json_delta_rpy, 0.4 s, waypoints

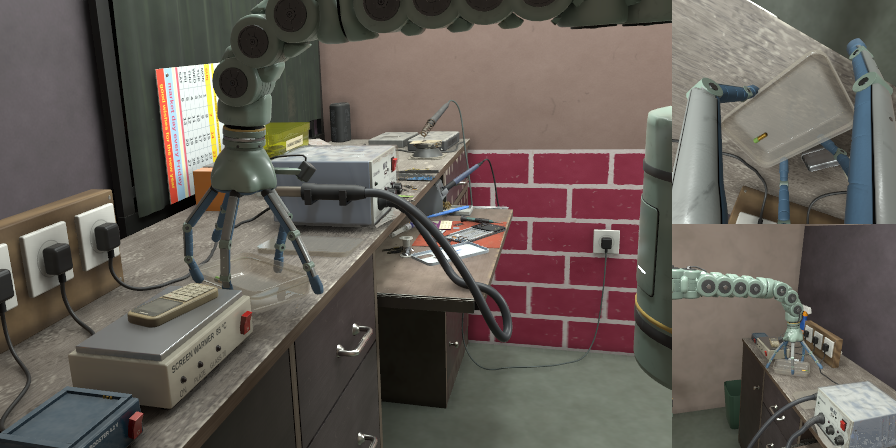R 695 96 29, 11 -2 -99, 47 88 4, 114, tips 0 -67 191, 122 -40 178, 36 49 191, -36 50 192, -130 -42 173. Camera 239 988 361, 31 -92 -25, -95 -31 -5

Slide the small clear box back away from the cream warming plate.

{"arm": {"position": {"x": 6.1, "y": -42.4, "z": -1.4}, "rotation": {"roll": 0.0, "pitch": 0.1, "yaw": 12.5}, "grip": 0.54, "thumb": {"thumb_x": 0.0, "thumb_y": 5.9, "thumb_z": 0.2}, "index": {"index_x": 0.4, "index_y": -0.1, "index_z": -0.3}, "middle": {"middle_x": -2.9, "middle_y": -3.9, "middle_z": 0.0}, "ring": {"ring_x": 2.5, "ring_y": -3.3, "ring_z": 0.0}, "little": {"little_x": -0.1, "little_y": 0.3, "little_z": 0.2}}}
